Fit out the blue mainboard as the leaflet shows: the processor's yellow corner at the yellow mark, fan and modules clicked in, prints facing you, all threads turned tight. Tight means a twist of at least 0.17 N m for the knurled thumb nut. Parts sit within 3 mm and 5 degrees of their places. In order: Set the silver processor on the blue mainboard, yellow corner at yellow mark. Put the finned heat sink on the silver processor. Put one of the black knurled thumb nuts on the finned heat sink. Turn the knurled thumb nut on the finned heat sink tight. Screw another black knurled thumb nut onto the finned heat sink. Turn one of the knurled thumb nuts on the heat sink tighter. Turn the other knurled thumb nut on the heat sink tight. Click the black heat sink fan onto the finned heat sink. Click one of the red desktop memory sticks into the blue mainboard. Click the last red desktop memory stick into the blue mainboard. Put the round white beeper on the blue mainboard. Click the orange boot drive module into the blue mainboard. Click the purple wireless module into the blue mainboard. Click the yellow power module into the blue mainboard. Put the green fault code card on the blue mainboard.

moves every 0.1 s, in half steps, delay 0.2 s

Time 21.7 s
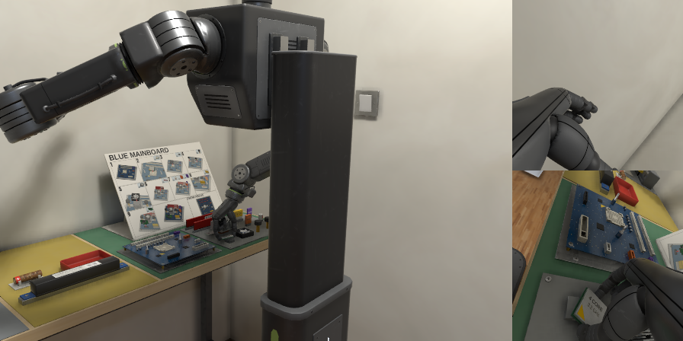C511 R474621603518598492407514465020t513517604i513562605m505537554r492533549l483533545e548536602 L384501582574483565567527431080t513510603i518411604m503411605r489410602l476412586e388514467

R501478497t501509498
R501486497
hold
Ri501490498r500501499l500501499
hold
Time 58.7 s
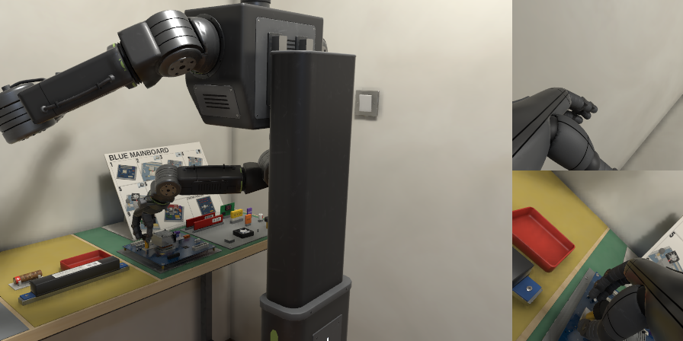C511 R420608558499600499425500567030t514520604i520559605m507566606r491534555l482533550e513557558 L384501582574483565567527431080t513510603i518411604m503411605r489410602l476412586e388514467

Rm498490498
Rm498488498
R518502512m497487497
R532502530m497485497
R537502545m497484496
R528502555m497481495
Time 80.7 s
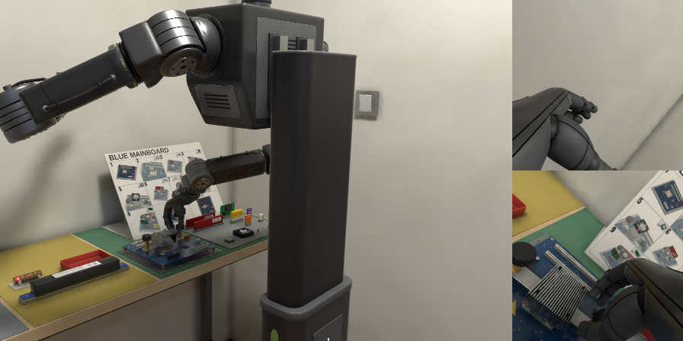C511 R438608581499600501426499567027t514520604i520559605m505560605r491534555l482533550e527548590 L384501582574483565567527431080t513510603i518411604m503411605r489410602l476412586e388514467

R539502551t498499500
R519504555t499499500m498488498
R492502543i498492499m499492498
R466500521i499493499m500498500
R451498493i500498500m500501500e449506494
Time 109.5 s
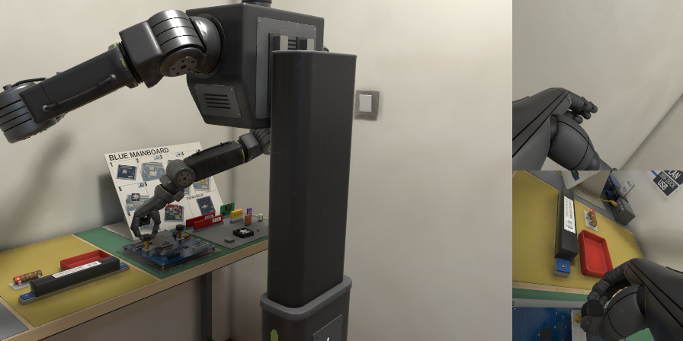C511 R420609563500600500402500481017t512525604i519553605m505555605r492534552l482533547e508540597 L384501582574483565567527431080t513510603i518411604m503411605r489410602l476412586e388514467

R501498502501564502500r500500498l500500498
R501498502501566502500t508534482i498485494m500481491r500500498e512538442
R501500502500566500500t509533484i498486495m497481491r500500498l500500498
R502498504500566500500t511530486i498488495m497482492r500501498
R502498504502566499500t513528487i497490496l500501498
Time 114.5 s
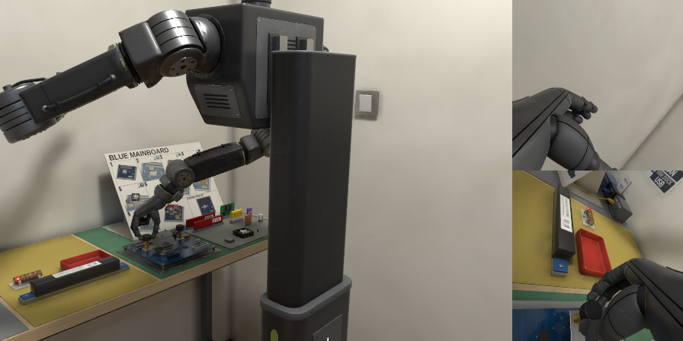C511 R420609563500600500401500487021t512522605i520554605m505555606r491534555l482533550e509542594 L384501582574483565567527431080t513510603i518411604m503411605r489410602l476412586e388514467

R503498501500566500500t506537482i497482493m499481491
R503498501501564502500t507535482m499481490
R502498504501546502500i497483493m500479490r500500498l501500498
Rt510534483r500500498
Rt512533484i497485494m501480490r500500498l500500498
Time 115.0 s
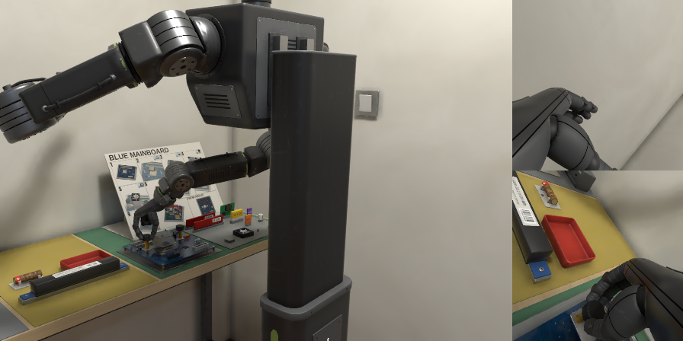C511 R420609562499600499405500530016t507525604i520551605m503555606r492534552l482533547e512550583 L384501582574483565567527431080t513510603i518411604m503411605r489410602l476412586e388514467

Rt512531486m505484492r500500498l500500498
Rt511528488i496486495m505487494r500500498
Rt511526489m505487494r500500498l500500498
R502498499500510500500t510524490i497487495m502487494r500501498l500501498
R502498499500524500500t510523491m502488494
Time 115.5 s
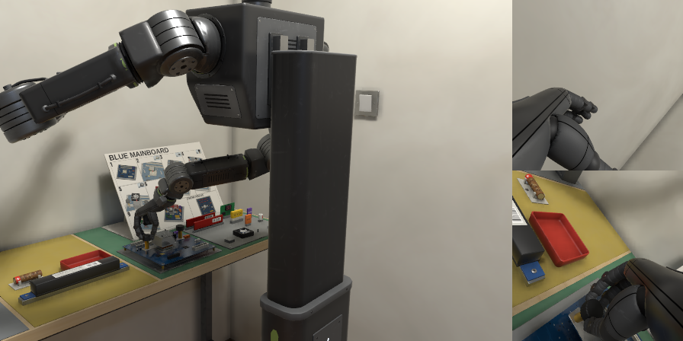C511 R420609563499600499406499534016t509525604i521552605m503553605r492533549l482533545e512550582 L384501582574483565567527431080t513510603i518411604m503411605r489410602l476412586e388514467

R502498499500538500500t509522492i496488495m501489495
R501498497500544500500t509521492r500501499l500501499
R501498497500538500500t511520493
R501498497500526500500t512522492
Rt513525490i497486495m499487494r500501499
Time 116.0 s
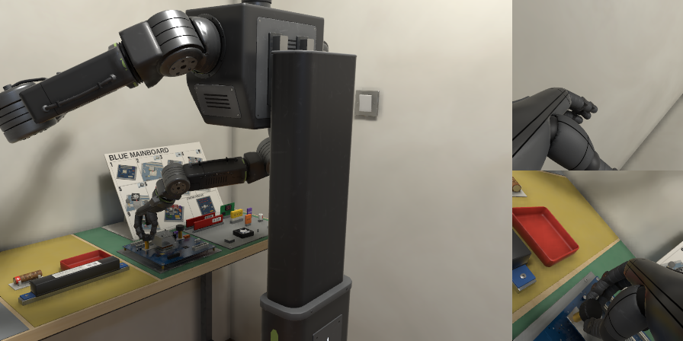C511 R420609563499600499416500554017t508524604i520553605m506554605r492535548l482535543e512553575 L384501582574483565567527431080t513510603i518411604m503411605r489410602l476412586e388514467

Rt514527489i497485495
R503498497t515528488m499487494
R503498497500500500500i497484494m499486494
R503498497500502500500
R502498495500516500500t516527488m498487494e490500491
R502498495500530500500
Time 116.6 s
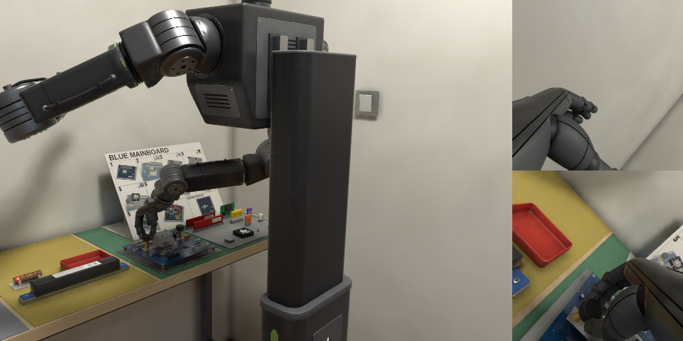C511 R420609564499600500419499559017t508524604i520553605m506553605r492536547l482535542e511553574 L384501582574483565567527431080t513510603i518411604m503411605r489410602l476412586e388514467

R500498496500542500500
R500498496500544500500
R500498496500534500500t518527488m501489495
hold
Rt518526489m501491496
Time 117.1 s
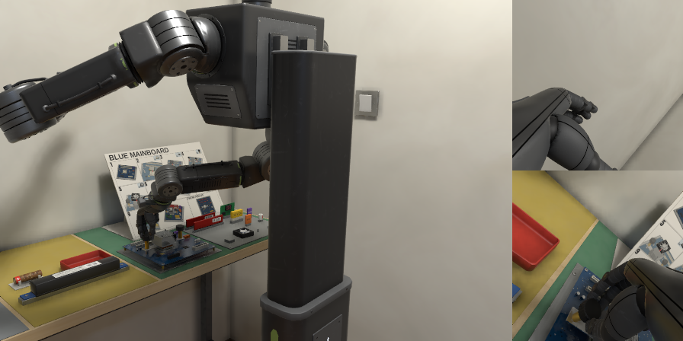C511 R420609564499600500436499577015t507525603i520554606m504551604r492536547l482535542e508554568 L385501582574483565567527431080t513510603i518411604m503411605r489410602l476412586e388514467

hold
hold
R499498492500486500500t517524490
R499498492498474501500t512519494i498488496m499494498
R499498492498474501500t505506499i499496499m500498499
R499498492498482501500t499500500i500501500m500501500
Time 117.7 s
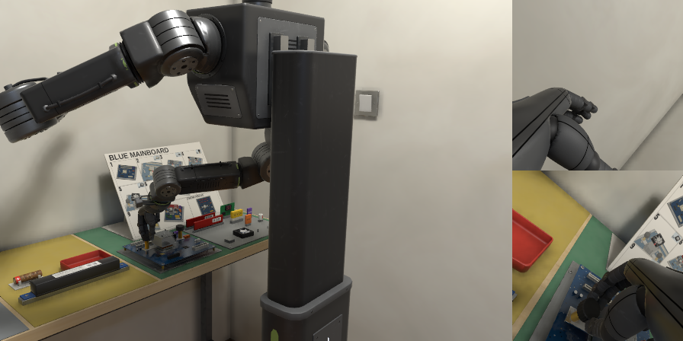C511 R420609564499600500435499576015t508525604i520554606m505551604r492536547l482535542e509554568 L385501582574483565567527431080t513510603i518411604m503411605r489410602l476412586e388514467

R499498492500490500500t500499500m501501500
Rt500498500i500501500m500502500
Rt501498500i500501500m500502500
Rt502494500i500505500m500505500r500499501l500500501
Rt504494500i500505499m501507499r500498503l500499503
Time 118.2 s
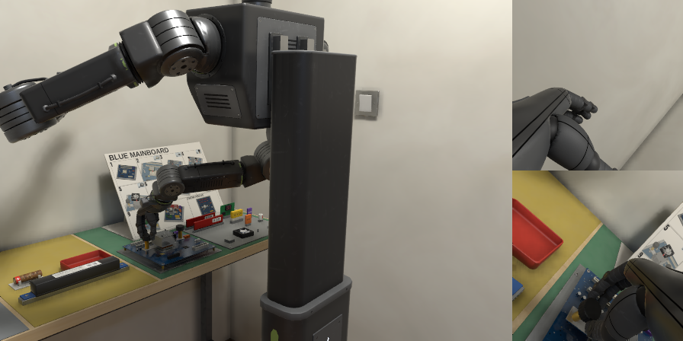C511 R420609564499600500428499569020t507523604i520557606m505554605r492536547l482535542e510554570 L384501582574483565567527431080t513510603i518411604m503411605r489410602l476412586e388514467

R502498499t504496501m501507500r500499505l500498505
Ri500501499m500504500l500499503
Rt502500500m500500501r500500502
Rt502501500i500499500r500500502l501500501
R503496501t501497500i500503500m500502500
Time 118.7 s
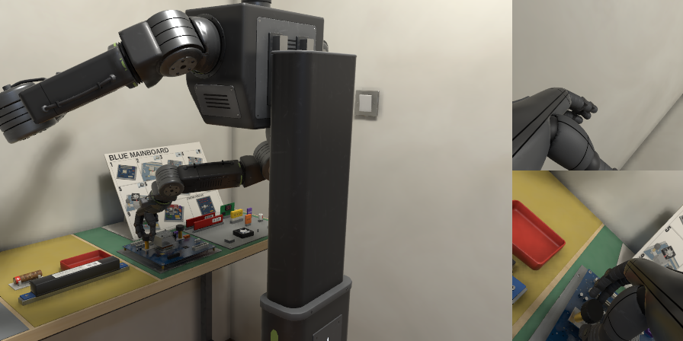C511 R420608563499600500427500569032t511517605i520561605m505562605r492534552l481533546e510554570 L384501582574483565567527431080t513510603i518411604m503411605r489410602l476412586e388514467

R504482500t501491500i500509501m500508500l500500501
R509464505t500486500i500514500m500514500r500500502l500500501
R528456520t500487500i500513500m500513500l500500501
R555458542500502500500l500500501e550496544
R581468561500504500500r500500501l500500501
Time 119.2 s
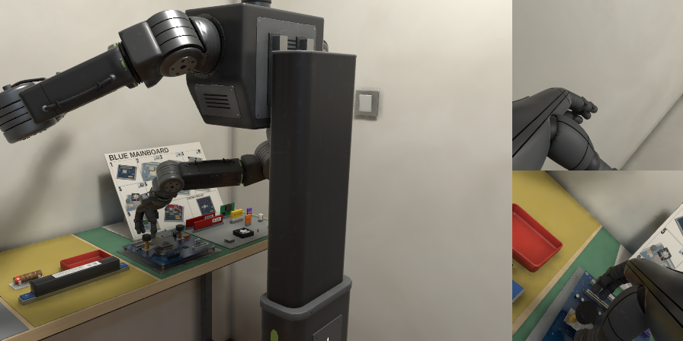C511 R421604564499600500427499569055t512506605i520573605m505573605r492534554l482533548e511554572 L384501582574483565567527431080t513510603i518411604m503411605r489410602l476412586e388514467

R597480573l500500501
R605490581500504500500
R607496582500504500500l501500501
R607502582499504498500e603464558
R607508582499504498500e600456555
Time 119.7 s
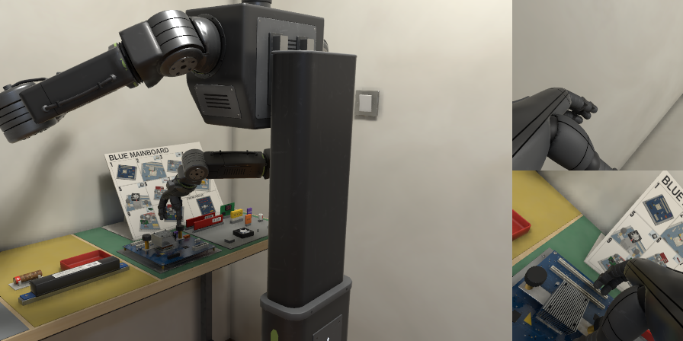C511 R440600579499600500429499571063t512502604i520577605m505577605r492534555l482533549e531551583 L384501582574483565567527431080t513510603i518411604m503411605r489410602l476412586e388514467

R607512582e597448552
R607514582500504500500e593444545
R607518580500504500500e587440541
R604524579500504500500e580438535
R604528579502504499500e572440530
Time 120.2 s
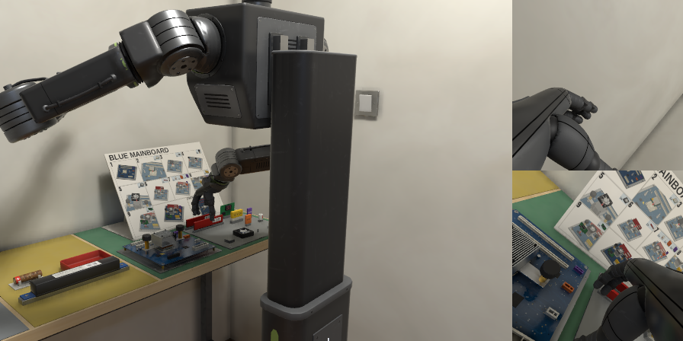C511 R462602596499600499431500572063t512502604i520577605m505577605r492534555l483533550e552540594 L384501582574483565567527431080t513510603i518411604m503411605r489410602l476412586e388514467

R601534578502504499500e562442523
R595544574500504500500
R587552565500504500500
R564554547500504500500
R541550528
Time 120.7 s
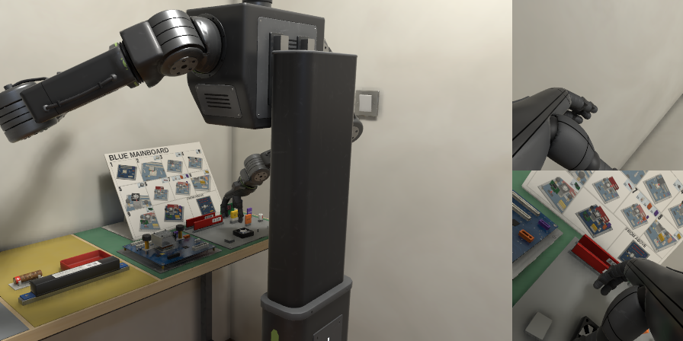C511 R482611612499600499433500574063t512502604i520577605m505577605r492534555l483533550e565529598 L385501582574483565567527431080t513510603i518411604m503411605r489410602l476412586e388514467

R521534513
hold
hold
hold
hold
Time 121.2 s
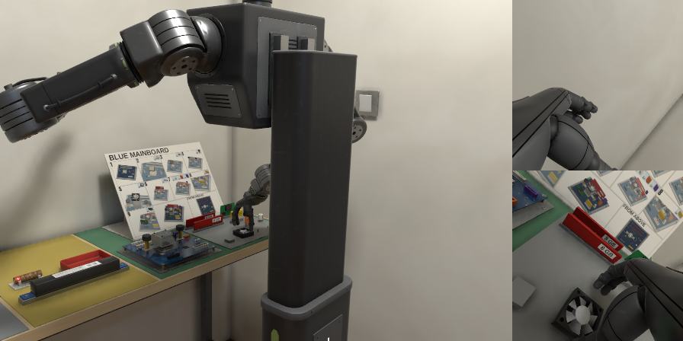C511 R488617616499600499434500575063t512502604i520577605m505577605r492534555l483533550e566530597 L385501582574483565567527431080t513510603i518411604m503411605r489410602l476412586e388514467

hold
R499498498
R498498496
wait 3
R501510497502502499500
R500520496
R502524495
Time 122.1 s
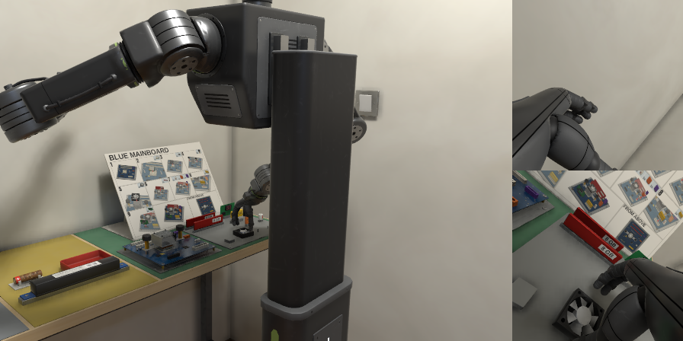C511 R487617616499600499434500575063t512502604i520577605m505577605r492534555l483533550e565530596 L385501582574483565567527431080t513510603i518411604m503411605r489410602l476412586e388514467

R501522497
hold
R501506497
hold
R501500497t500503500i500496500m500497500
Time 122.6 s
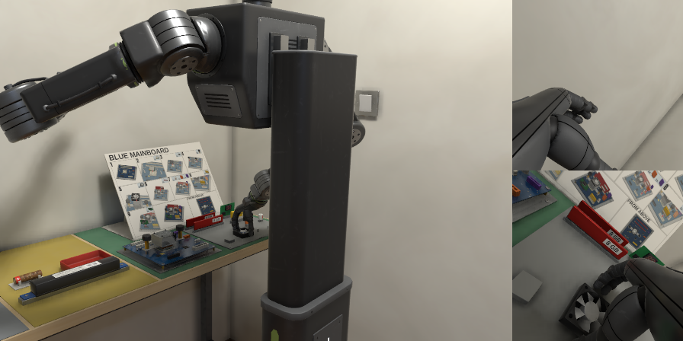C511 R487622616499600500435500576063t512502604i520577605m505577605r492534555l483533550e564533594 L385501582574483565567527431080t513510603i518411604m503411605r489410602l476412586e388514467

Rt500505500i500494500m500495500
Rt500505500m500495500
Rt500505500i500494500m500495500
Rt500505500i500495500m500495500
Rt500505500i500495500m500495500
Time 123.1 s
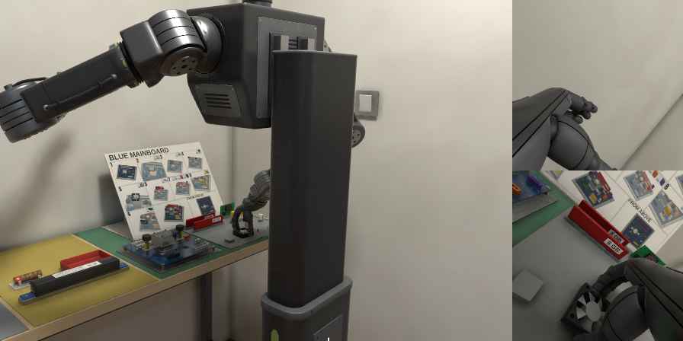C511 R487622616499600500435500576053t512506604i520571605m505572605r492534555l483533550e564533594 L385501582574483565567527431080t513510603i518411604m503411605r489410602l476412586e388514467

Rt501500500i501500500m500495500
Rt500503500i500499500m500499500
Rt501510499i500496500m500497499r500500499l500500499
Rt501518498i499492499m500494498r500500497l500500498
Rt501520497i499491499m500492498
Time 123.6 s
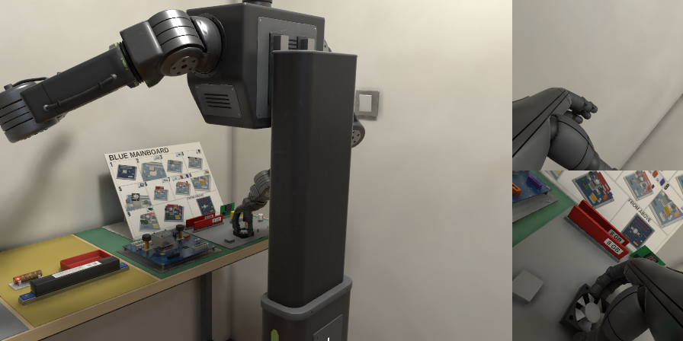C511 R487622616499600500435500576048t513508604i520568605m505568605r492534555l483533550e564533594 L385501582574483565567527431080t513510603i518411604m503411605r489410602l476412586e388514467

Ri499489499m500490498l500500498
Rt501519497r500500498l500500498
Rr500500498
Rr500500498l500500498
hold
Rr499500498l500501498
R499486498
R496466495
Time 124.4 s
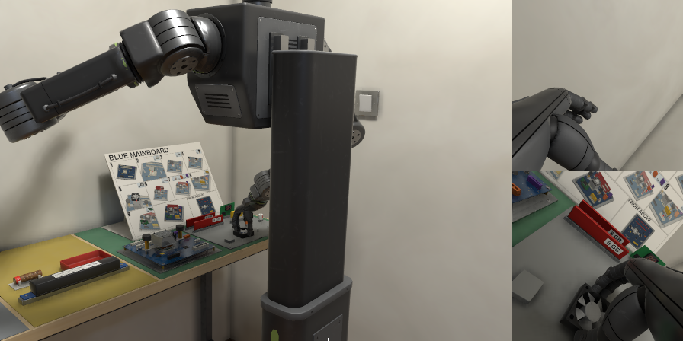C511 R487622616499600500435500576045t513510604i520567605m506567605r492534550l482533545e564533594 L385501582574483565567527431080t513510603i518411604m503411605r489410602l476412586e388514467

R479442483500498500500r500501498l500501499
R454428463500496500500e492488521
R426426445500494500500
R405434432499494498500
R394444422499494498500
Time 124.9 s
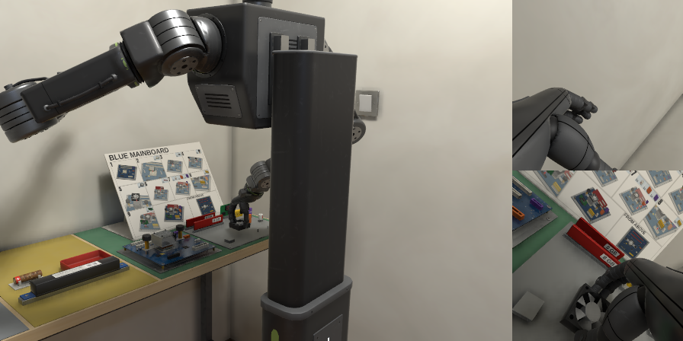C511 R481611611499600500433499575045t513510604i520567605m506567605r492535548l482535543e564531597 L385501582574483565567527431080t513510603i518411604m503411605r489410602l476412586e388514467

R389454420500494500500
R387464416500494500500e412560473
R387470416500494500500e401558469
R385478415498494501500e393554464
R385484415498494501500e388550457
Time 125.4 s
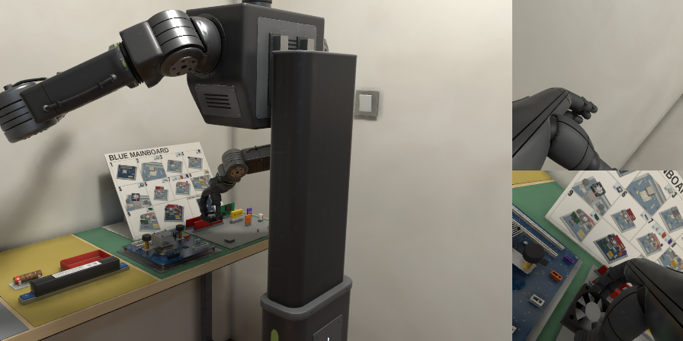C511 R458602594500600500430500572045t513510604i520567605m506567605r492535547l482535543e548543592 L385501582574483565567527431080t513510603i518411604m503411605r489410602l476412586e388514467

R385492417498494501500e388542453
R392502421500492500500e389532450
R410514432e408522455
R438524453501494502500
R467526475
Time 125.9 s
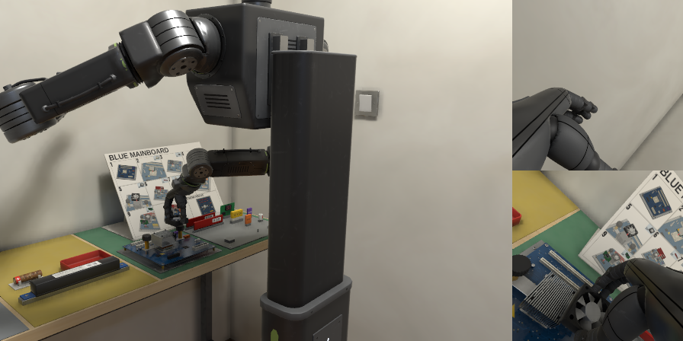C511 R434601578501600499427501569045t513510604i520567605m506567605r492535547l482535543e525551583 L384501582574483565567527431080t513510603i518411604m503411605r489410602l476412586e388514467

R489518490
hold
hold
hold
hold
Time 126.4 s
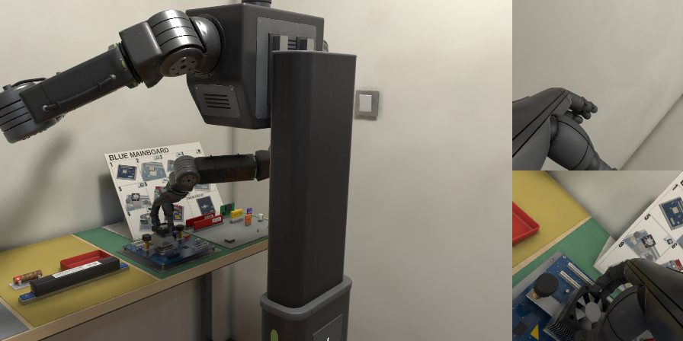C511 R429605574500600500426500567045t513510604i520567605m506567605r492535547l482535543e520552580 L384501582574483565567527431080t513510603i518411604m503411605r489410602l476412586e388514467

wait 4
R504500500498500501500
hold
R503504501498502501500
R503506501
R502508499
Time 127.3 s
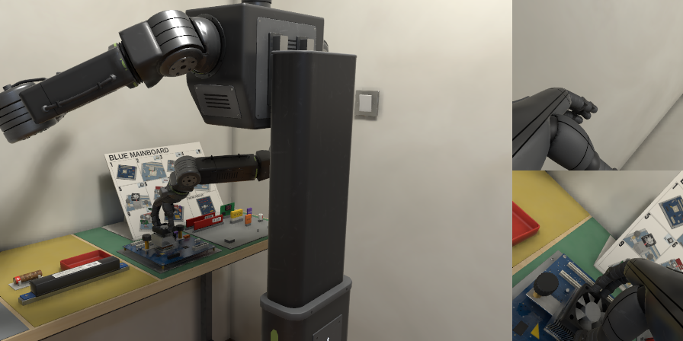C511 R430605575500600499426501568045t513510604i520567605m506567605r492535547l482535543e521552580 L384501582574483565567527431080t513510603i518411604m503411605r489410602l476412586e388514467

R502506499
hold
R503504501
hold
hold
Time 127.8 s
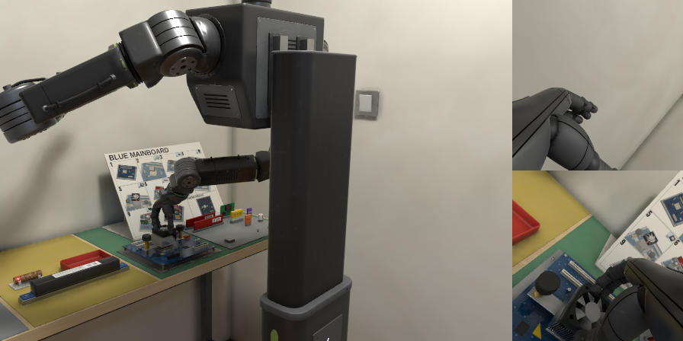C511 R430606574500600499427501568045t513510604i520567605m506567605r492535547l482535543e520553579 L384501582574483565567527431080t513510603i518411604m503411605r489410602l476412586e388514467

Rt500520497m499491498r500501499l500500499
hold
R503502501t500528494i499486498m499487497r500501500
R503504501t501531492i499484497m499485496
R503508501t501532492
R504512500
R504516500
R504518500
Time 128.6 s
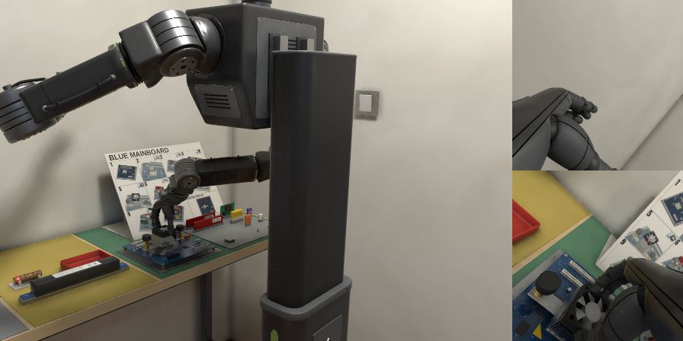C511 R429607574499600499427500568044t512510604i520566605m505567605r492536547l481535542e520553579 L384501582574483565567527431080t513510603i518411604m503411605r489410602l476412586e388514467

R503520501
hold
hold
R505516502
hold
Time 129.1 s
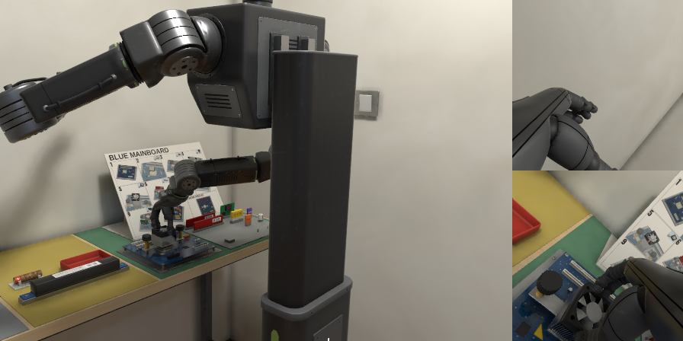C511 R429607574499600499427500568044t512509604i520566605m505566604r492536547l481535542e520553579 L385501582574483565567528431080t513510603i518411604m503411605r489410602l476412586e388514467

hold
R505512502t501517498i499492499m500493499
R505508502t500501500i500500501m500499500
R505504502t500499500i500501500m500501500
R505500502t500499500i500502500m500502500
R504494500t500499500i500502500m500502500
Rt500498500i500503500m500503500
R504496498t500495500i500506500m500505500r500500501l500499503
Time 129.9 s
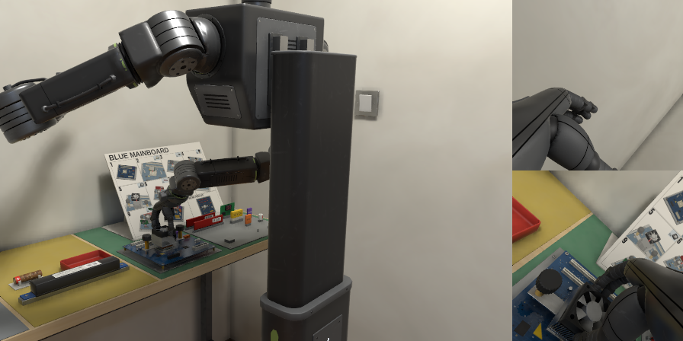C511 R429608575500600498427501568049t512506604i520568605m505568604r492536547l481535542e520553579 L384501582574483565567527431080t513510603i518411604m503411605r489410602l476412586e388514467

Rt500497500m500505501r500497503
Rt500499500r500498505l501498505
Rr500499503l501499502
R503490501t500507500i500493500m500494500r500500505l501499505
R503474503t500512500i500488500m500488500r500500504
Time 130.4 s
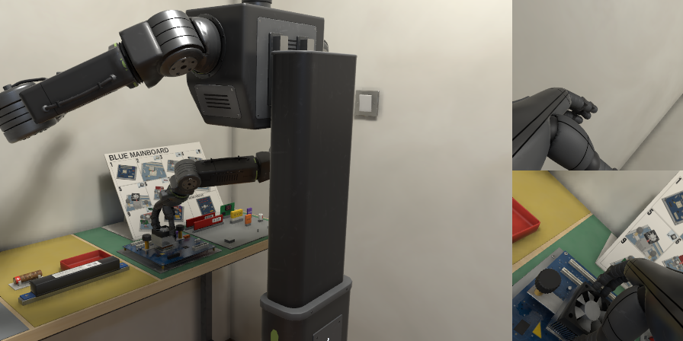C511 R430607575500600499427501568058t512503604i520574605m505574605r492534551l482533546e521553579 L384501582574483565567527431080t513510603i518411604m503411605r489410602l476412586e388514467

R510462522501500502500t500513500i500488500m500488500l500500503
R518462551t500499500i500491500m500491500
R529470583502500504500t501508499i499496499m500496498l500500499e535476555
R536480609t501510499i499496500m500496499r500500498l500500498e541468565
R541490620503498503500t500501500i500498500m500498500r500500501l501500500e546462565
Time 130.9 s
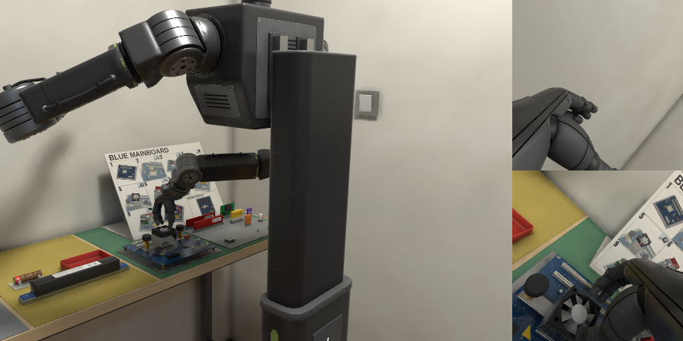C511 R431602580499600499427500568036t512512605i520561605m505561605r492534555l482533550e524551584 L384501582574483565567527431080t513510603i518411604m503411605r489410602l476412586e388514467

R542498628t499502500i500497500m500497501r500500501l500500501
R542504628503500503500t499502501i500496500m500496501r500500501
R542510628503500503500t500504500i500496500m500496500
R541516626t500504500
R541520626503500503500t500504499i500499500m500498499
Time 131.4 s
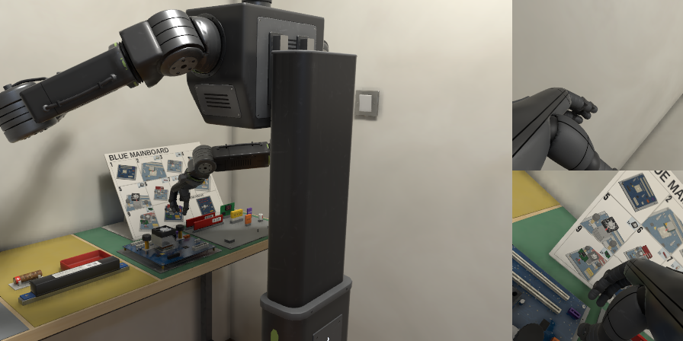C511 R439601605497600501426497567025t512519605i520556605m505556605r492534556l482533550e534543596 L384501582574483565567527431080t513510603i518411604m503411605r489410602l476412586e388514467

R542528621503500503500t501514496i499494498m500493497r500500498l501500498
R539538616503500503500t500501500i500499500m501500500r499500500l501500500e504474529
R533544597503500503500t500503500i500499500m500499500r499500500
R522544567t501508498i500496499m500497499r500500499l500500499
R516536537t500499500i500501500m500500501r501500500l500501500
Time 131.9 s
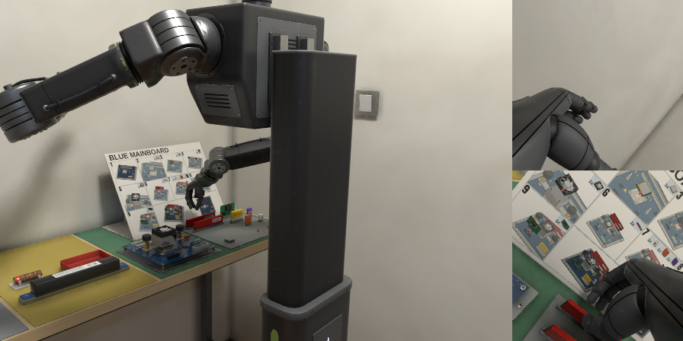C511 R447607631496600502426495567012t513528603i519552604m505552604r491534555l482533550e536537603 L385501582574483565567527431080t513510603i518411604m503411605r489410602l476412586e388514467

R508522514t500496501i500503501m500503501l500500501
Rr500500501l500500501
hold
hold
hold
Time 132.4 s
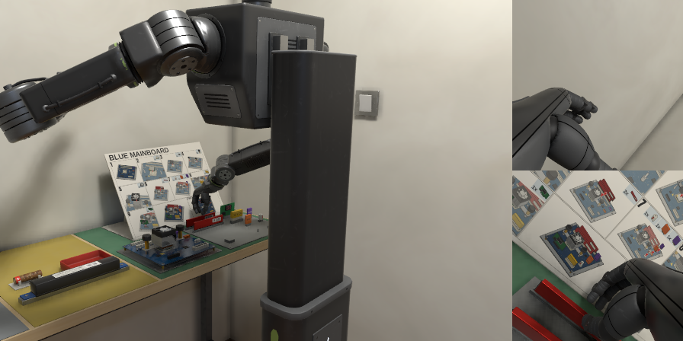C511 R450613638495600503426494567017t513525604i520554605m505554605r492534555l482533550e535537603 L385501582574483565567527431080t513510603i518411604m503411605r489410602l476412586e388514467

hold
R499498498
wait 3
R501510497
R503520497503500501500
R503526497
R503524497
hold
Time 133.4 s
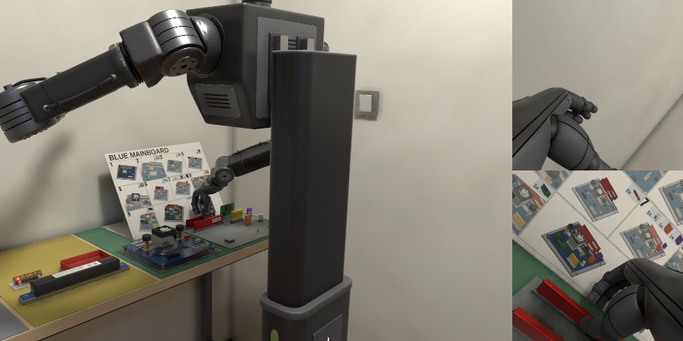C511 R449615638495600504426493567018t513524604i520554606m505555605r492534555l482533550e534539601 L385501582574483565567527431080t513510603i518411604m503411605r489410602l476412586e388514467

hold
hold
Rt500502500i500497500m500498500
Rt500504500i500494500m500495500
hold
Rt500504500i500494499m500495500
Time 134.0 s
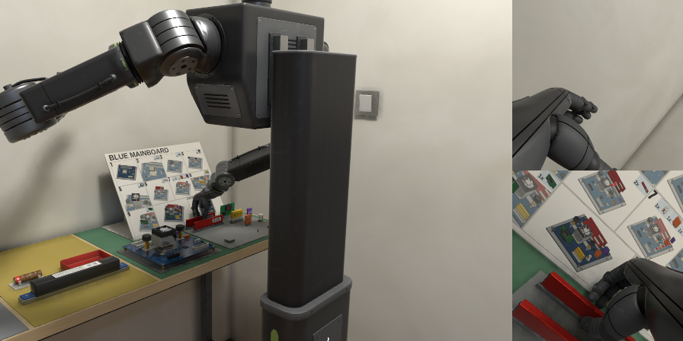C511 R449618638494600504426493567016t513525604i520553606m505554605r492534555l482533550e533540600 L385501582574483565567527431080t513510603i518411604m503411605r489410602l476412586e388514467

Rt500503500i500494499m500495500
Rt500503500i500495500m500495500
Rm500495500
Rt500499500i500501500m500495500
R502500499t500506498i499497498m500498498l500500499
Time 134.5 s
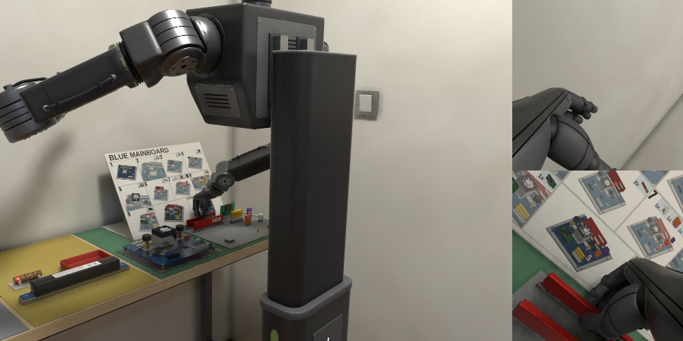C511 R449618638494600504426493567005t513529605i520546606m505546605r492534555l482533550e533540601 L384501582574483565567527431080t513510603i518411604m503411605r489410602l476412586e388514467

Rt501512496i499495497m500496497r500500498l500500498
Rt501516494i498492497m499495496l501500498
Rr500500497l501500498
Rt501514495m499494497l501501498
Rr500500498
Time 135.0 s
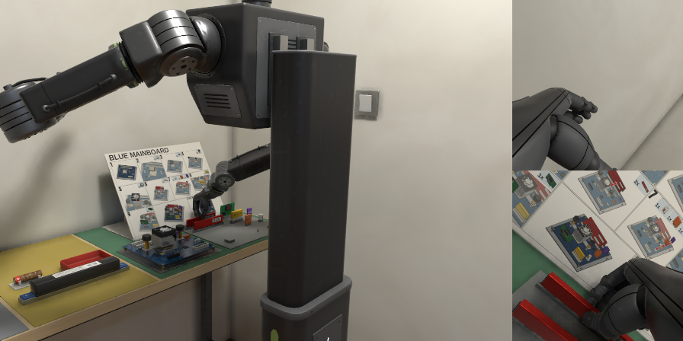C511 R449618638494600504426493567002t513531604i520545605m505545605r492534554l482533548e533540600 L384501582574483565567527431080t513510603i518411604m503411605r489410602l476412586e388514467

Rr500500498l500500498
hold
Rr500500498l500500498
R501488497
R499470494r500500498l500501498
R490454476
R472446447498500501500
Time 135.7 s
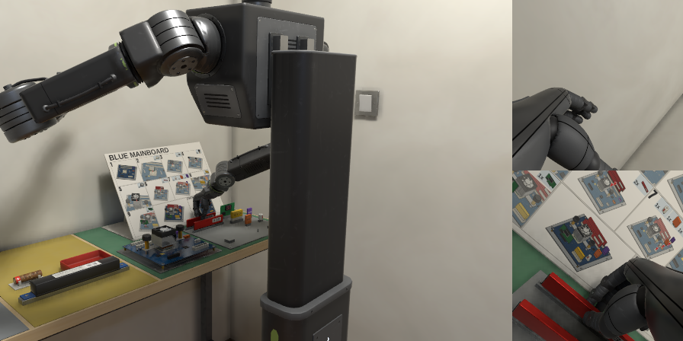C511 R449617638494600504426493567002t513531604i519545605m505545605r492534550l482534545e534539601 L384501582574483565567527431080t513510603i518411604m503411605r489410602l476412586e388514467

R455450415r500501499l500501499
R441460395496500502500e477522477
R434470383e464528468
R432480377496500502500e455532461
R433488374t501513495r500501499e447536453
